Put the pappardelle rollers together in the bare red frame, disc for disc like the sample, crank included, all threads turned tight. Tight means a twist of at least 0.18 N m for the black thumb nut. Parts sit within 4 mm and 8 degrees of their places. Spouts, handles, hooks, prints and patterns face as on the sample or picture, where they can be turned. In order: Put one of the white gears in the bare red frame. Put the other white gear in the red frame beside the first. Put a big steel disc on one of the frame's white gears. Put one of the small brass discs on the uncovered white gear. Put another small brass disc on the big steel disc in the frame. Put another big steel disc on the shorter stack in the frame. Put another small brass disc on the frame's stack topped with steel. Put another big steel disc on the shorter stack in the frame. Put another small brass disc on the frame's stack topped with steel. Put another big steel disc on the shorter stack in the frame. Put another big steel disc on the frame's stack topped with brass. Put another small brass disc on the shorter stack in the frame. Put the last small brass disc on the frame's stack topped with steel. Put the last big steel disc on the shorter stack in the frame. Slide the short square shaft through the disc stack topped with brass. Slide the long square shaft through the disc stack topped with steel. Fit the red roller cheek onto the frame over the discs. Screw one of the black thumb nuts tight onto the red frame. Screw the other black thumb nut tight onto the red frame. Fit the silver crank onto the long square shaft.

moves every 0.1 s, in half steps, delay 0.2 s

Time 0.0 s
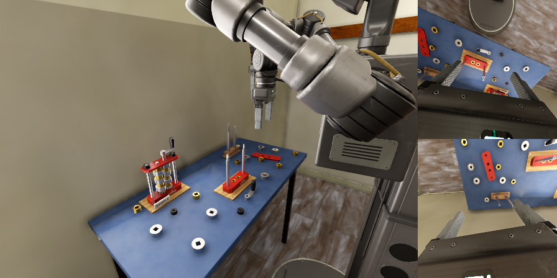C521 R566536534500600500448500415110e627460521 L547552419500600500448500414110e504464377

hold
R500496500 L500496500
R500484500e500484500 L500484500e500484500
R500468500e500468500 L500468500e500468500
R501452499e501454499 L501452499e500454497
R501446499e500450497 L501446499e501450496
R501446499e500450497 L500446497e501450496
R500448500e499452499 L499450499e500452497
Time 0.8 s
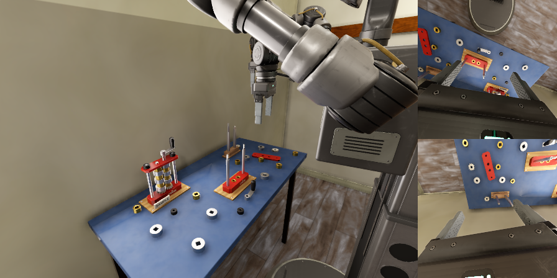C521 R566530534500600500448500415110e627455521 L547547419500600500448500414110e504459377

R500456500e500456500 L500456500e500456500
R499458499e500458500 L500458500e500458503
R500458500e500456500 L500458500e500458503
R500456500e500456500 L500456500e500456500
R500458500e500456500 L500458500e500456500
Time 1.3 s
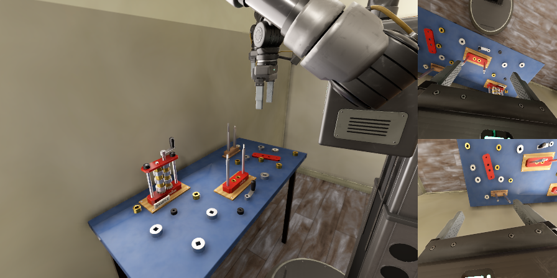C521 R566518534500600500448500415110e627443521 L547534419500600500448500414110e504447376

R499464499e500460503 L500464500e499460504
R500476500e500470506 L500476500e496470507
R500490500 L500490500
hold
hold
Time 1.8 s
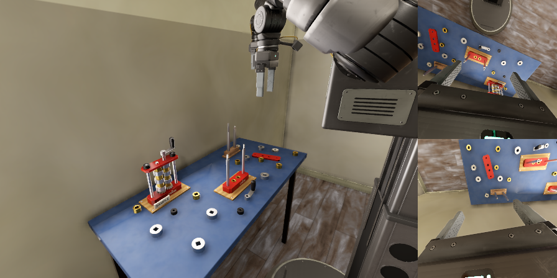C521 R566508534500600500448500415110e627433521 L547525419500600500448500414110e504437377

hold
hold
hold
B500500494
B500500485
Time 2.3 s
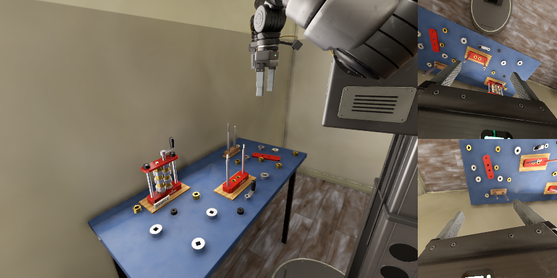C521 R566508534500600500448500415110e627432521 L547525419500600500448500414110e504437377

B500500479
B500500485
B507500490
B521500487
B537499477
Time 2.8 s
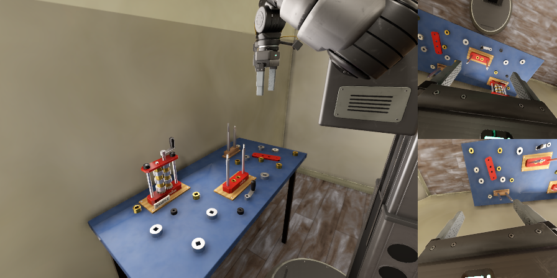C521 R573508536500600500444500417110e633432521 L549525422500600500444500417110e504437383

R487506507 B547499470
B549499470
B541499475
B528499481
R511490486
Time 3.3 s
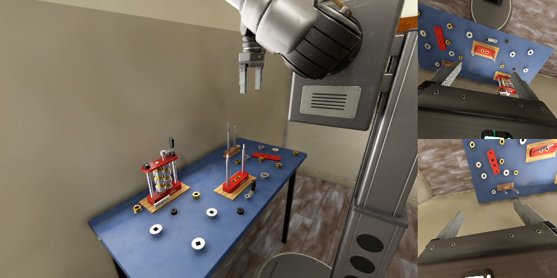C521 R569508550500600500438500422110e630432530 L536525439500600500438500421110e489437402

hold
hold
hold
hold
hold
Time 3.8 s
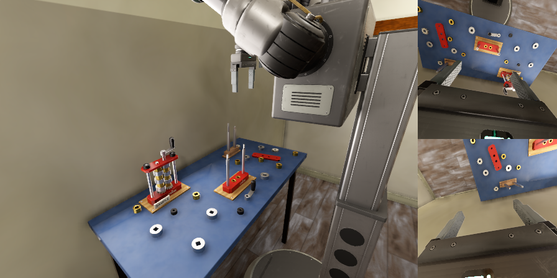C521 R571507555500600500435500424110e629432533 L533524444500600500435500424110e484437411

hold
hold
hold
hold
hold
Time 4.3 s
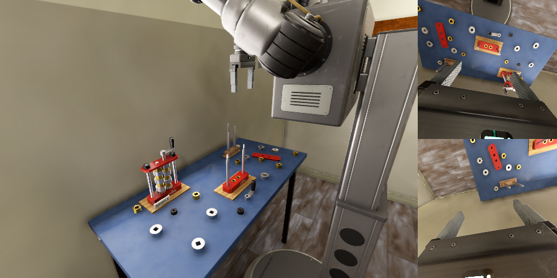C521 R569508556500600500435500424110e628432534 L532525446500600500436500424110e484437411

hold
R499502507
R507498507
R519494507501502501500
R527492509502504504500
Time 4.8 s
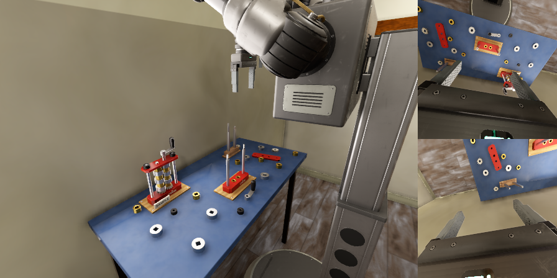C521 R570508556500600500435500424110e628432533 L533525445500600500435500424110e484437411

R533494515502506504500e538500497
R540496521502506504500e544498494
R547496526502506504500e551500493
R554496524502506507500e561506494
R561498522502506507500e568510492
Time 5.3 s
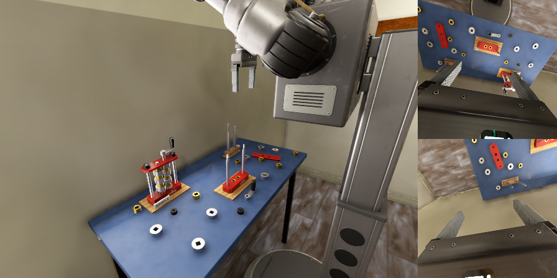C521 R577507559497600501433499426110e635432533 L533525445500600500435500424110e484437411

R567502519500506508500e573514492
R570508519499508510500e576520492
R568516518497508511500e579528492
R567524514497506511500e582536492
R567532508496504513500e583546493
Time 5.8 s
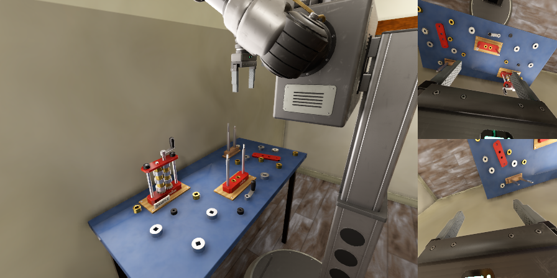C521 R592507564490599502429494430110e653435531 L533525445500600500435500424110e484437411

R561542500495502514500e583554493
R552550494492500517500e576564495
R538558489491498519500e571572498
R525566482489496520500e562582501
R506570476488496519500e553586506
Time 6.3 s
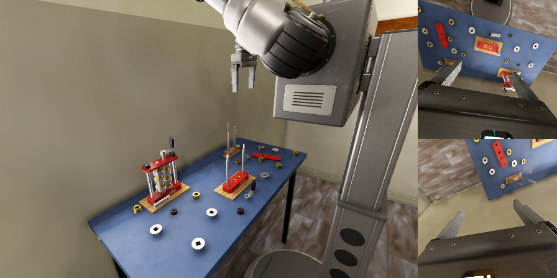C521 R608516566478597498428482433110e673448530 L533525445500600500435500424110e484437411

R489574468486494520500e541594509
R471572461487490523500
R453570453485486524500e513602518
R436564445484484523500e499598524
R420560439485480522500e481598532
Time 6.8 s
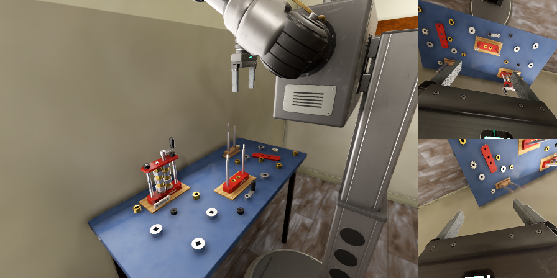C521 R608534559460591486437462432110e686471531 L533525445500600500435500424110e484437410

R407550432487478523500
R397538425488474522500e454588537
R391526417489470520500e436578541
R389514414495466520500e422560545
R393506407498462517500e415542541
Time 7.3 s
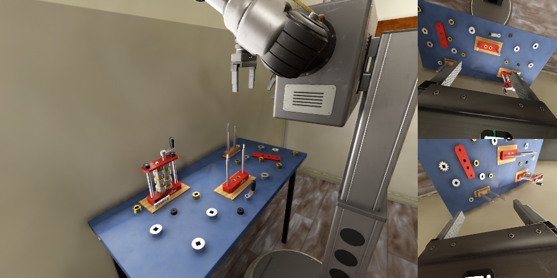C521 R588548544448579467459443429110e680494539 L533525445500600500435500424110e484437411

R397498403499460516500e402528542
R405490399503460514500e392518541
R417486402507460510500e389500536
R429486403512458508500e388482532
R441484408513458507500e390462526
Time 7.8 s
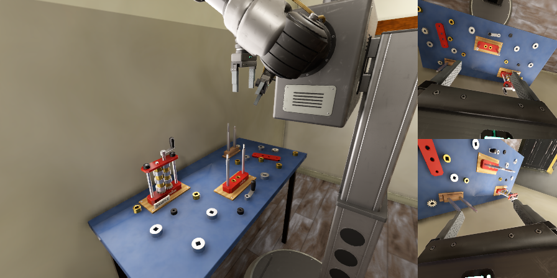C521 R562549521451571449492438422110e658505549 L533524445500600500436500424110e484437411

R454486412517460505500e394450519
R467488422520462502500e397442513
R477490431523464499500e400434504
R487494447524466498500e411426498
R494498456527468498500e418414488
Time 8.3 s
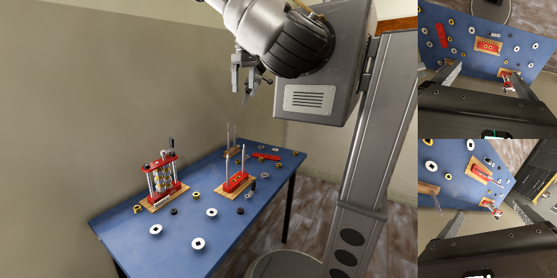C521 R547546498467576444524449417110e630496555 L533525445500600500435500424110e484437411

R502500469528470496500e426410482
R508502480528474494500e433410475
R511500491528478494500e441408469
R513502501530480495500e450414466
R514500511530482495500e456416462
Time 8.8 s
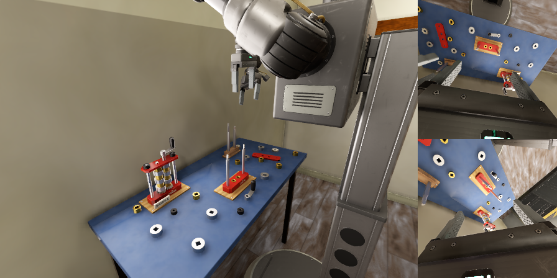C521 R546545488484588456545467417110e610475552 L533525445500600500435500424110e484437410

R515498517528486494500e463420460
R516496521527488492500e469426460
R516496524525490494500e475432460
R515494525524492495500e479438461
R515492525521494495500e485446464
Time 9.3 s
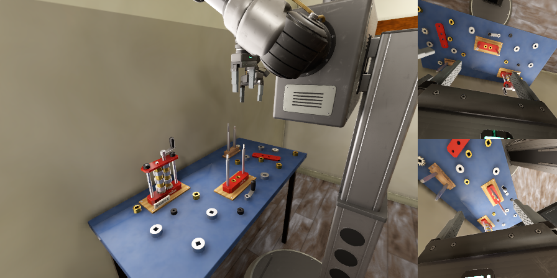C521 R550545491494597477555484418110e599455543 L533525445500600500435500424110e484437411

R513492524518496495500e488454466
R512494522515498495500e491460469
R509494520514498497500e494468475
R508494515511498497500e495474479
R506494511507498498500e497482486
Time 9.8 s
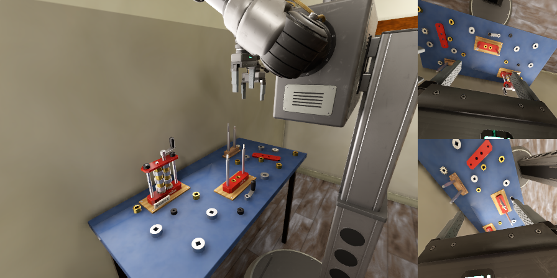C521 R553544497499600494559496419110e596442534 L533525445500600500435500424110e484437411

hold
hold
R501500501
hold
hold
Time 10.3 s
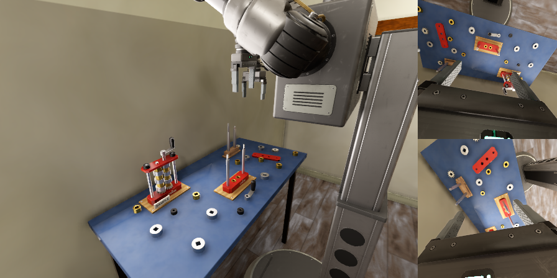C521 R554543499500600500560500420110e595438531 L533525445500600500435500424110e484437411

hold
R497512511501502499460
R495530526503502500460e495536523
R490556551501504501460e497568544
R486578570500504500460e502596559
